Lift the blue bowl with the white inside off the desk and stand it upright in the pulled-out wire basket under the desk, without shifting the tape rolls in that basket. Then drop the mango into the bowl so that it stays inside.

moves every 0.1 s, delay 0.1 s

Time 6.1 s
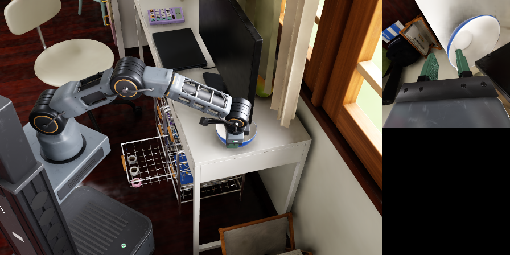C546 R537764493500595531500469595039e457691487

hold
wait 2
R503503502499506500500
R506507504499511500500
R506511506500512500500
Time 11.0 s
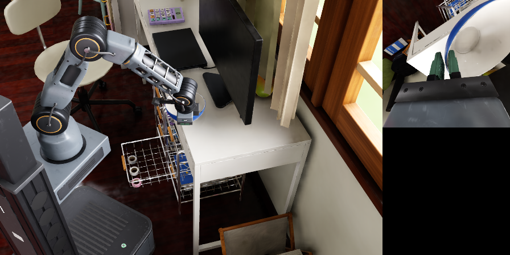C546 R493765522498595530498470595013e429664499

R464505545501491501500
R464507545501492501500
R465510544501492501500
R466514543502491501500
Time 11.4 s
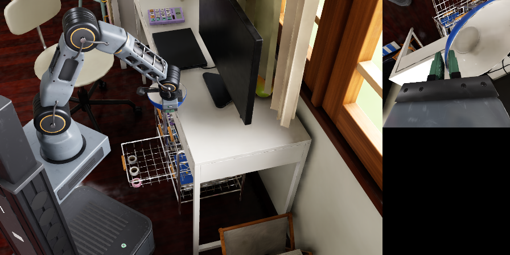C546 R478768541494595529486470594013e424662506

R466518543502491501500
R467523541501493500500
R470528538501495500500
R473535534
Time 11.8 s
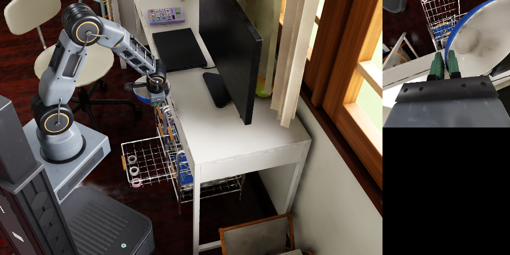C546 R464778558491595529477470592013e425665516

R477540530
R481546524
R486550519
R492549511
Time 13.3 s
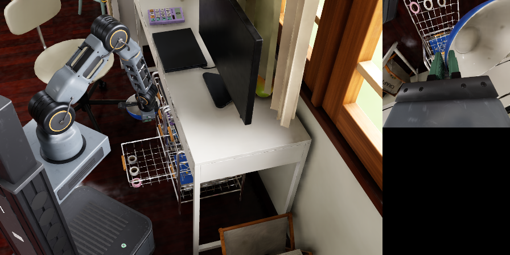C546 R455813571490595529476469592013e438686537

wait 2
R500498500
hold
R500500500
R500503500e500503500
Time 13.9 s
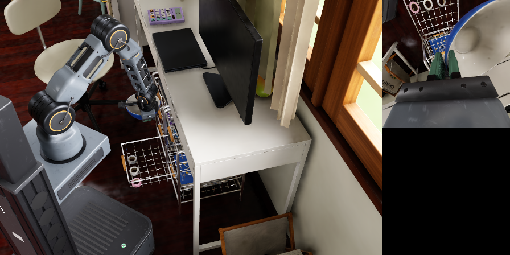C546 R455812571490595529476469592013e438686537

R500507500e500508499
R500511500e499512499
R500514500e499515499
R500518500e500519500
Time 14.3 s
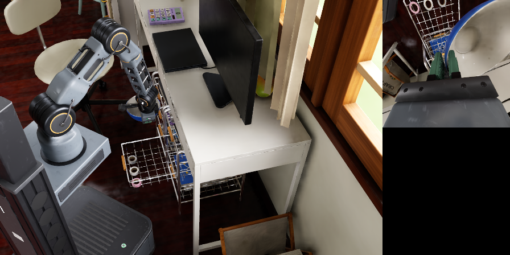C546 R455816571490595529476469592013e438689537

R500522500e501523501
R501525500e502525501
R501523500e501524500
R500522500e500522500
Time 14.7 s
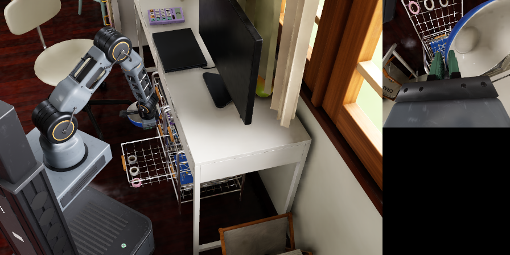C546 R455826571490595529476469592013e438699538

R500520500e500521500
R500520500e500521500
R500518500e499520499
R500519500e499520499
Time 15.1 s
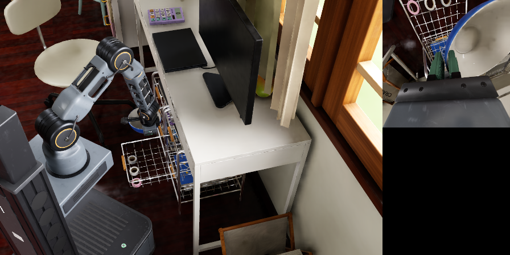C546 R455836571490595529476469592013e438711538

R500520501e500521500
R500520501e500521500
R500521500e500521500
R501520500e500520499
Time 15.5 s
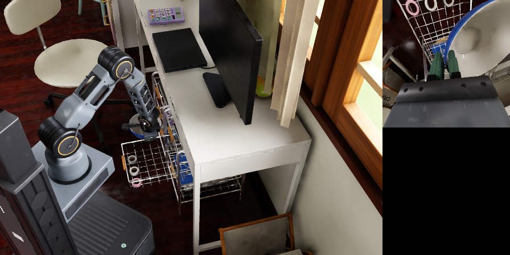C546 R455845571490595529476469592013e438720538

R501519500e500520499
R500519500e500520499
R500519500e500520499
R500520500e500521500
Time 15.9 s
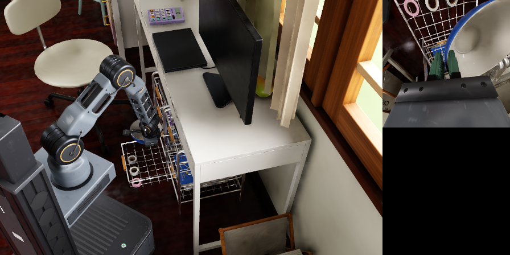C546 R455855571490595529476469592013e438729538

R500519500e500520499
R500520500e500520499
R500520500e500520499
R501519500e500520499
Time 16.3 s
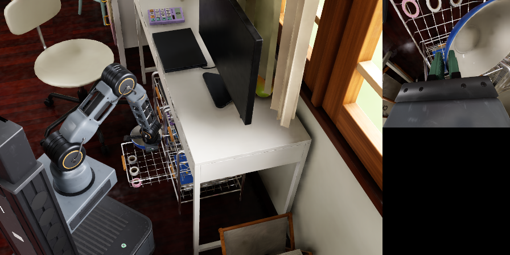C546 R455864571490595529476469592013e438738538

R501518500e500520499
R500518501e499519499
R500520501e500521500
R500520500e500520499
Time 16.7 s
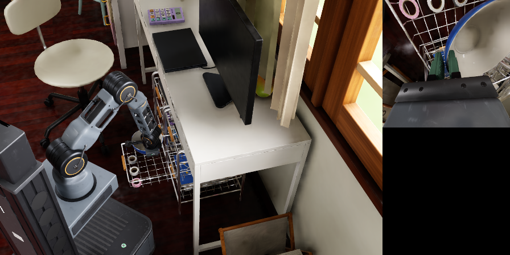C546 R455872571490595529476469592013e438747538

R501519500e500520499
R500519500e500520499
R500518500e499519499
R500515500e498517498
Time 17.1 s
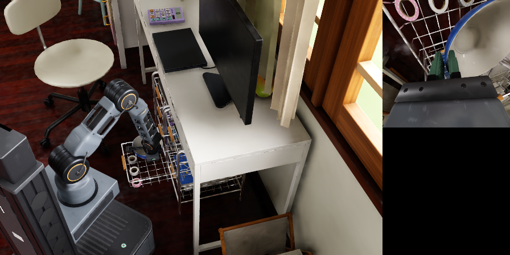C546 R455881571490595529476469592013e438755538

R501510500e498512497
R501505500e499508499
hold
hold
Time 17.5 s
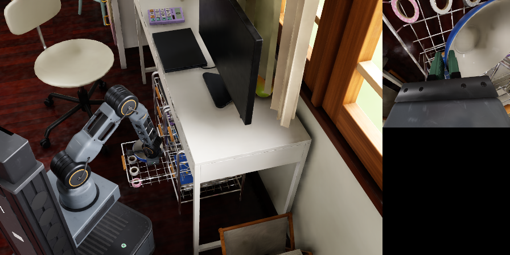C546 R455885571490595529476469592013e438759537

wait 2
R500500501
R500506501
R500512501
R500517500
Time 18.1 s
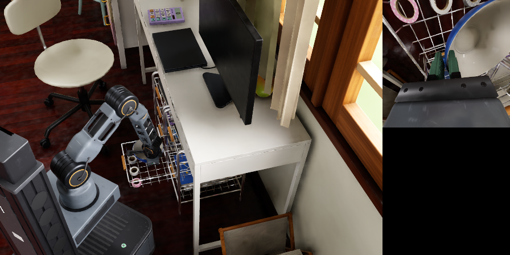C546 R455886571490595529476469592013e438760538

R500520500
R500519500
R500515500
R500510500
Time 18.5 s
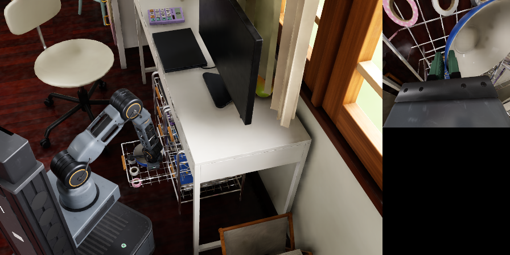C546 R455895571490595529476469592013e441767541

R501506500
R501503500
R500502500501500500500
hold
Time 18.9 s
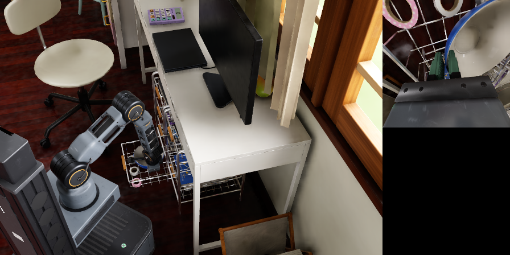C546 R455898571490595530476468592013e443769541

hold
R500499500501500500500
hold
hold
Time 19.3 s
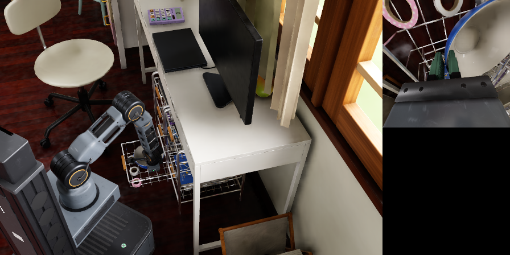C546 R455898571490595531476467591013e443769541

hold
R500500500500500500512
hold
hold
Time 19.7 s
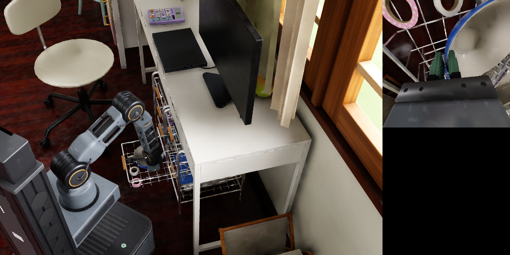C546 R455898571491595531476468592013e442769541

hold
hold
hold
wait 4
R500500500499500500500
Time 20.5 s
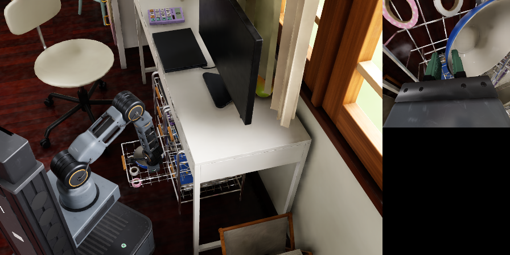C546 R455898571490595531476468591025e443769541

R500501500
R500501500499500500500
hold
hold
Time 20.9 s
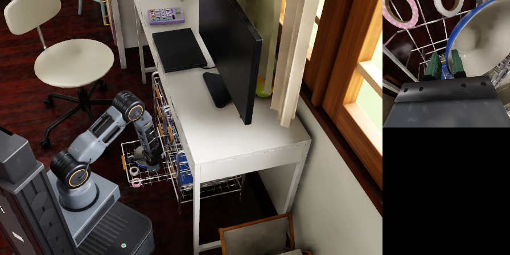C546 R455898571490595530476469592025e442769541

R501493498
R502485497501500500500
R503475495
R502466495501501501540
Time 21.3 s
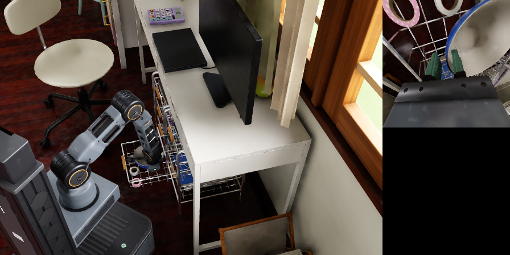C546 R455894570490595531476468592025e441764539

R501457499502503504540
R500452503505505507540
R499445501507509510540
R500441496508512513540
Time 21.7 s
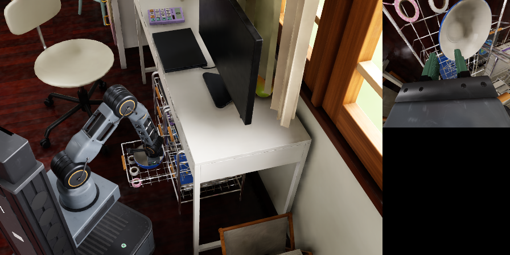C546 R456878569487593535481463591039e437754532

R501440488508514515540
R502442482508515516537
R503444478508515515500
R504447475509516515500
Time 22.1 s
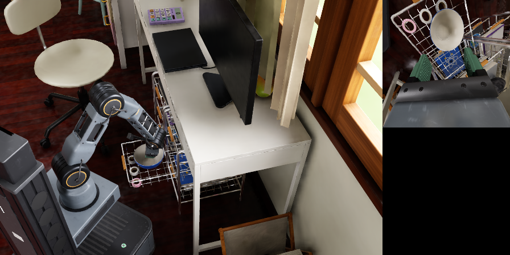C546 R456853565478584549507452587075e428740518

R504448472509517515500
R505449470509517514500
R505451469509517513500
R506452468509518512500
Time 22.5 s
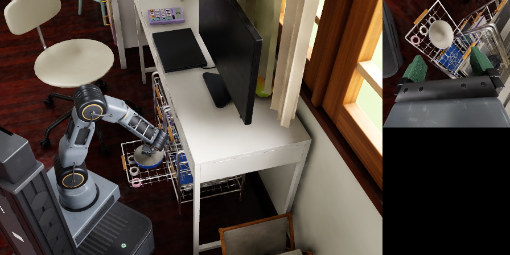C546 R457828551475571566541446573094e414730501

R507453468509519511500
R509454467510520511500
R512455467511521509500
R515456468511521508500
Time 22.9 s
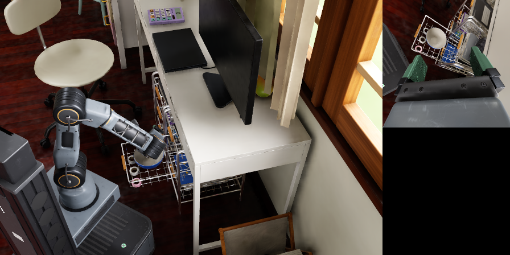C546 R460809537486557581568446550094e400726494

R520457468511521506500
R525459468511522505500
R529460468512522503500
R533461468512522501500
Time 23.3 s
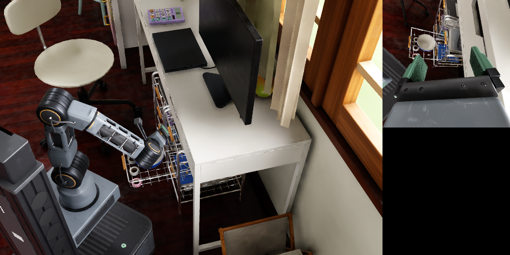C546 R468791523509544590583447518094e393726493

R538463468511522500500
R542465468510521500500
R546468469510520499500
R550469469511520499500
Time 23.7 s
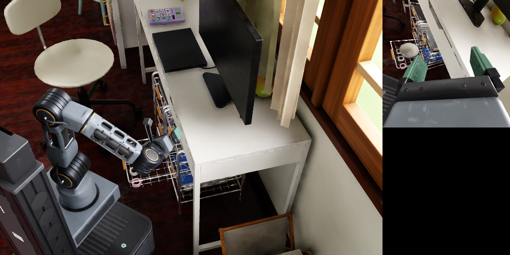C546 R484775510536530588583447484094e395726492

R553471470511519499500
R555473471511519499500
R558477473511518499500
R561481475511518500500
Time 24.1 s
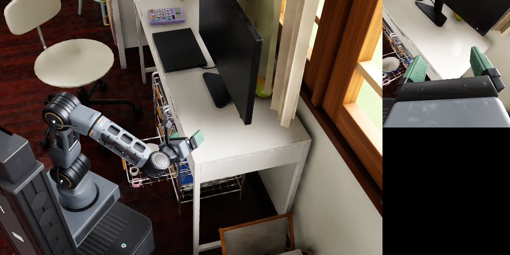C546 R506763498559516579575452454094e405727488

R564486479512517501500
R564489484513516501500
R566496489513515502500
R567501495513514503500
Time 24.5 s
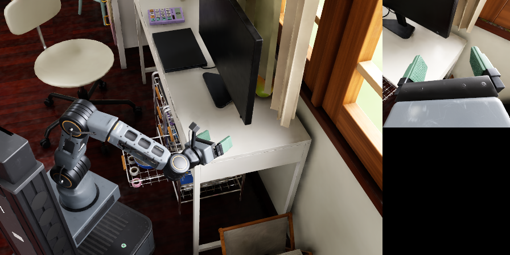C546 R532757489575504566562463431094e421733484

R566508502514512504500
R565513509514511505500
R559518515512509505500
R551521520511507505500
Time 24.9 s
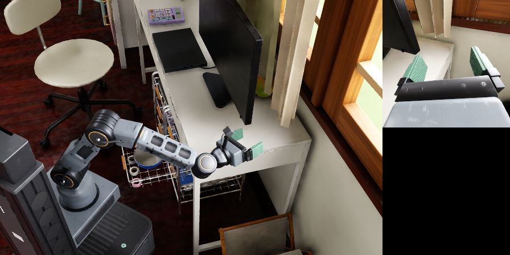C546 R556759490584498554553480418094e435741483

R542522522509505505500
R535520523507504505500
R527518521506502503500
R521515519504500502500
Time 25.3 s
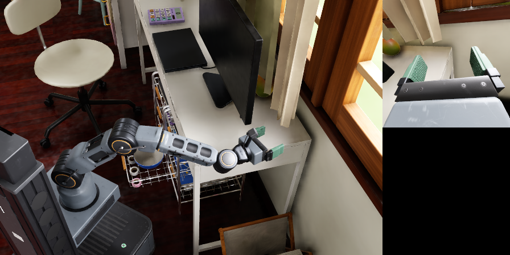C546 R576768499588498548547496412094e451755487

R515511514502499502500
R509506509501499501500
R504504504
hold
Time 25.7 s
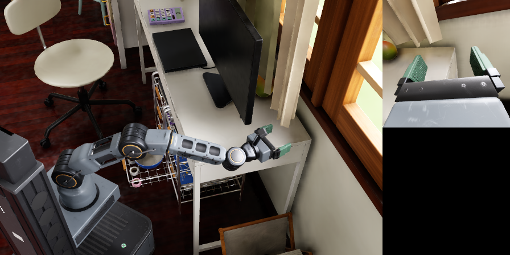C546 R582772504587498549549500413094e455761488

hold
hold
R503500502
R506500504500499500500
R509501508500497500500
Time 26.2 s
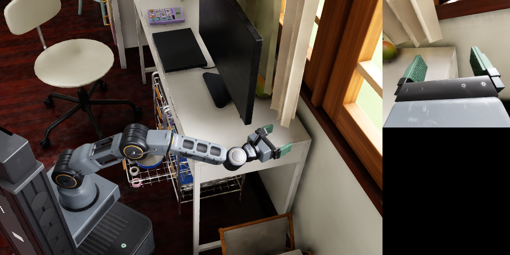C546 R583772504587498549549500413094e456762489

R511501511500496500500
R510502514500495500500
R508502515500495500500
R505501517500494500500
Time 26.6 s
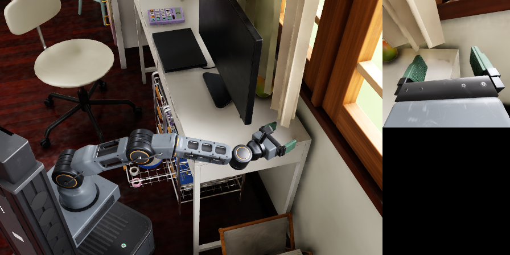C546 R587773509584498554554500416094e461771490

R503501518500494500500
R501501518500494500500
R500501518500494500500
R499500517500494500500
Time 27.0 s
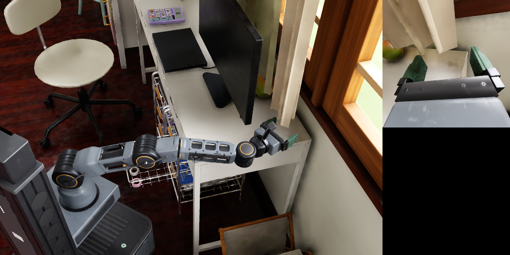C546 R588773517579498561561500421094e465779491

R498500515500495500500
R498500511500496500500
R499500507
hold
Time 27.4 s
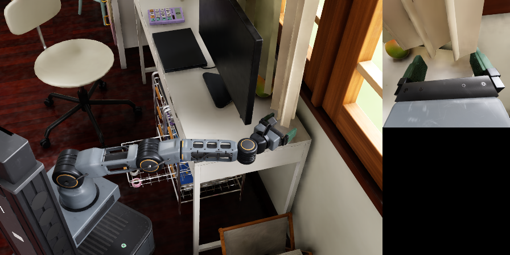C546 R587773523575499566566500425094e466785493

hold
hold
hold
R500501500
R500502500
